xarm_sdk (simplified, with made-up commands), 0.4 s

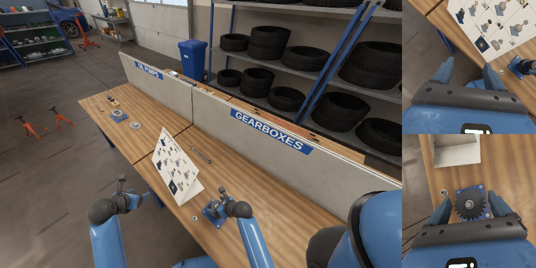R 379 -139 122, 45 32 -84, 55 -83 -2, 85. L 429 219 276, 54 -19 -82, -33 -94 0, 68. Base. Camera 110 -13 947, 69 -11 -71, -16 -99 0
right.set_servo_cartesian([379.1, -139.0, 121.6, -178.8, -33.3, 32.8])
right.set_gripper_position(765)
left.set_servo_cartesian([429.4, 219.2, 275.6, -179.9, -35.0, -19.6])
left.set_gripper_position(611)
base.move(0.0, 0.0, 0.0)

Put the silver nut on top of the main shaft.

right.set_servo_cartesian([376.6, -148.6, 146.4, -178.3, -33.7, 31.0])
left.set_servo_cartesian([423.7, 197.9, 258.0, -179.9, -35.0, -24.3])
base.move(0.1, 0.0, 0.0)
